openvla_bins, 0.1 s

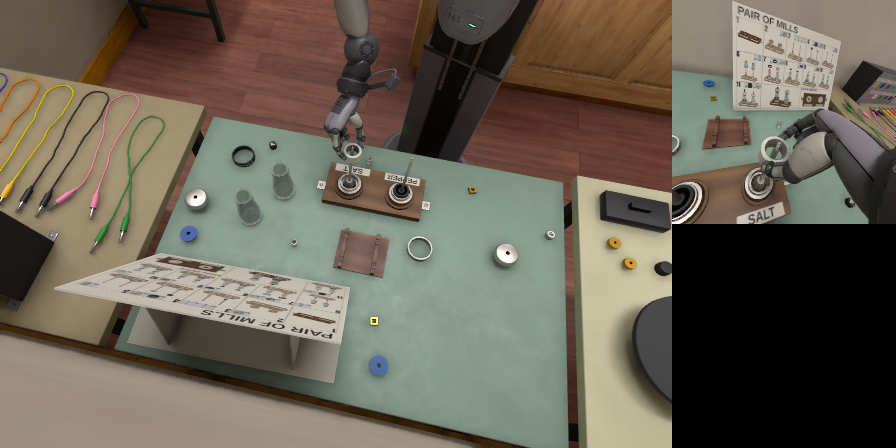R 32 -158 858, 29 71 64, -79 56 -26, 21, tips 13 14 104, 13 59 105, 5 36 54, -8 31 51. Base. Camera 897, 2 -41 -91

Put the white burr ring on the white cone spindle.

128 134 142 128 128 128 21 128 128 128 128 128 128 128 128 128 128 128 128 128 128 128
